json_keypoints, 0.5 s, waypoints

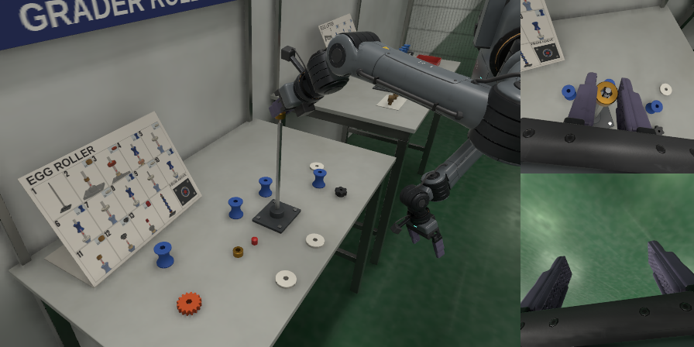R 84 62 563, -40 -8 -91, 69 -69 -24, 94. L 544 312 1084, 61 -45 -65, -60 -80 0, 27. Base. Camera 273 1124 1450, 31 -78 -55, -93 -37 0
{"right": {"points": [132.1, 71.9, 672.4, 45.3, 101.6, 576.2, 123.5, 23.3, 549.0]}, "left": {"points": [470.3, 366.3, 1162.2, 529.9, 293.3, 1084.3, 557.8, 331.0, 1084.5]}, "base": [0.0, 0.0, 0.000]}

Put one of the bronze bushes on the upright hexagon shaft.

{"right": {"points": [132.2, 71.9, 672.4, 45.4, 101.6, 576.3, 123.6, 23.3, 549.1]}, "left": {"points": [470.0, 366.3, 976.2, 537.4, 304.1, 898.3, 549.4, 320.2, 898.3]}, "base": [0.1, -0.2, 0.000]}
